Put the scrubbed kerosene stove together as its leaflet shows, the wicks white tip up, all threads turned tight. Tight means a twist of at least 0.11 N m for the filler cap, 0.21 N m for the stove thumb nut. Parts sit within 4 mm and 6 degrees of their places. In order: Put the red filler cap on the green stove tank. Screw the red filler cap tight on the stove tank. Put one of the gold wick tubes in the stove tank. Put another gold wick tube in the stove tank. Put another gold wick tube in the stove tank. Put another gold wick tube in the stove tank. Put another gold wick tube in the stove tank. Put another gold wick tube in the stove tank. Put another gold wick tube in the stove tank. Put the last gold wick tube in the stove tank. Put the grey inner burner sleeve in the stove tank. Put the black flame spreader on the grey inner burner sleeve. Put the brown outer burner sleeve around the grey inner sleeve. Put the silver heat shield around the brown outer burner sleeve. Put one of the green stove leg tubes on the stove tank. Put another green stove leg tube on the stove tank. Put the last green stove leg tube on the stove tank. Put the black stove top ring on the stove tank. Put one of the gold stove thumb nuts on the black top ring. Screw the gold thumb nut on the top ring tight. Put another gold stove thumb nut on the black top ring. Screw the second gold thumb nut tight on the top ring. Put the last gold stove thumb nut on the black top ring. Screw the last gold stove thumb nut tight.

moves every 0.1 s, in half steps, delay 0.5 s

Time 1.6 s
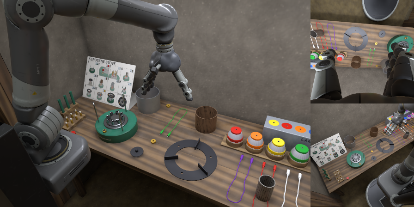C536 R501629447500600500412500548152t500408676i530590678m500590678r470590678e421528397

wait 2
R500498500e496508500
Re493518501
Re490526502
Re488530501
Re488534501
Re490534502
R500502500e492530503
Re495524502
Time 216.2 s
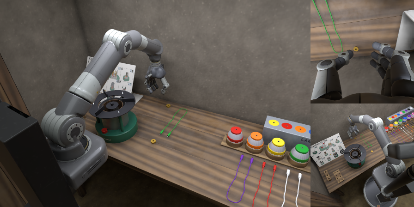C536 R491704566502600501422501563052t500461676i530536678m500537678r470537678e455593483

R499526502
R499510502
R500502500
hold
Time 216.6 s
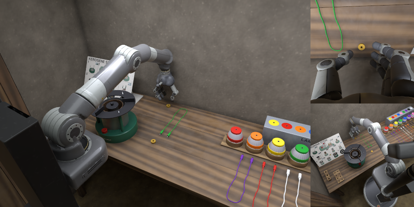C536 R502721569502600502417500556052t500461676i530536678m500537678r470537678e461611487

hold
hold
R501520498t500508500i500491500m500491500r500492500
R501538498t500512500i500487500m500487500r500488500
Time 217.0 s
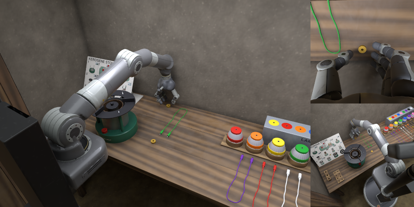C536 R503727570502600503417500556052t500461676i530536678m500537678r470537678e461616488

R501538498t500512500i500487500m500487500r500488500
R500524500t500510500i500494500m500494500r500490500
R499512497t500505500i500495500m500495500r500495500
Rt500501500i500498500m500498500r500501500
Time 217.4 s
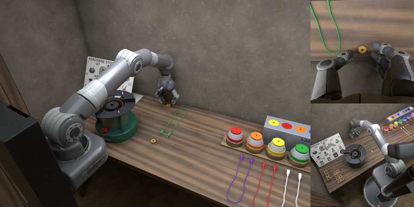C536 R503727570503600503417500556052t500461676i530536678m500537678r470537678e461615488

Rt500503499i500497499m500496499r500500499
Rt500507497i500496498m500495498r500498499
Rt500509497i500495499m500494498r500495499
Ri500496499
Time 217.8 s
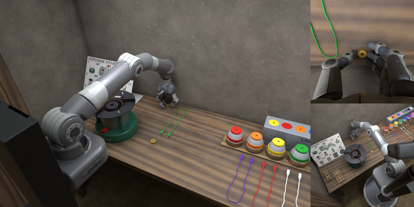C536 R503734569502600503417500556027t500473676i530523678m500524678r470524678e462620489

Rm500493498
Ri500498500m500492498r500498500
hold
hold
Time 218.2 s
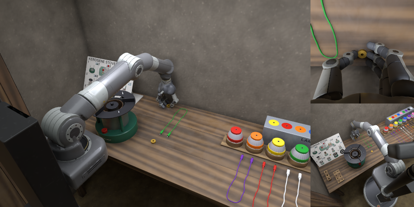C536 R503734569502600503417500556023t500476675i530520677m500523678r470522677e462620489

R496480500500498500500
R488458496499494502500t500505499
R470436489499478502500t500504499r500501500
R451426482499462502500m500492498
R437422479500454500500t500503499i500501500m500493498
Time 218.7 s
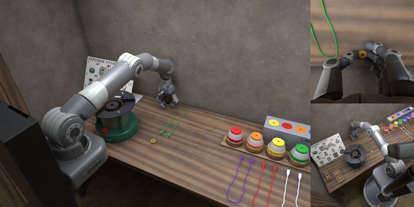C536 R503734569503600503417500556022t500478675i530516677m500524679r470518677e462620489

R429422476498452499500
R426424474497454501500r500501500
R426426474497456501500
R426430474497458501500
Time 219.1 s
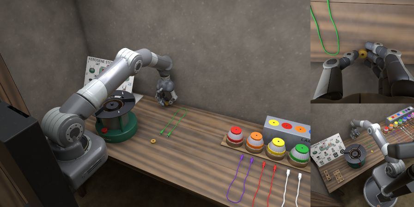C536 R500726568502600503413500549023t500478675i530516677m500524679r470518677e461611487

R423430475497458501500
R421430474496458503500
R420432473496458503500t500504499m500492498
R420434473497458501500r500499500
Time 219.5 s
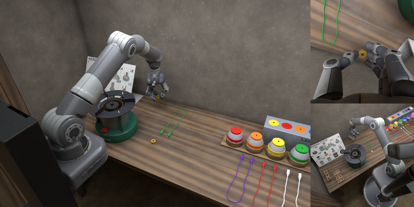C536 R485709563501600504401501516023t500477675i530516677m500523679r470519677e457590480

R420436473497456501500
R418438472497452501500
R422442472498450499500
R428454475498456499500
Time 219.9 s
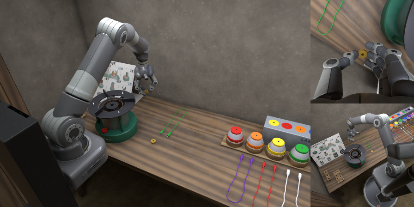C536 R471696558501600503401501488023t500477675i530517677m500523679r470519677e451575472

R437468479497466501500t500504499m500493498r500501500
R457492487497480501500t500503499
R477512493497490501500
R490516497
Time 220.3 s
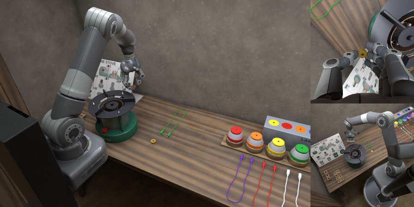C536 R453681552500600502410500456023t500477675i530517677m500523679r470519677e444563463

R498510499
Rt500504499
hold
hold
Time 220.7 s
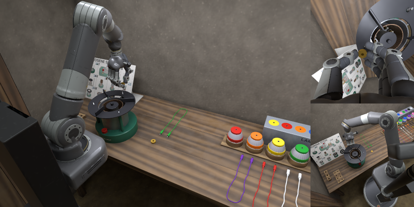C536 R437672546500600501428501430023t500477675i530517677m500523679r470519677e439557458

R500516500
R501530498501500503500
R503538499
R503536499501500503500
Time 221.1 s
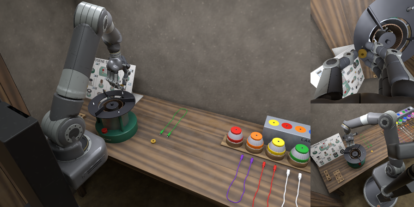C536 R436675546500600500429500429023t500476675i530517677m500523679r470519677e439558459

R498530499502500501500
R498522499
R500512500
hold
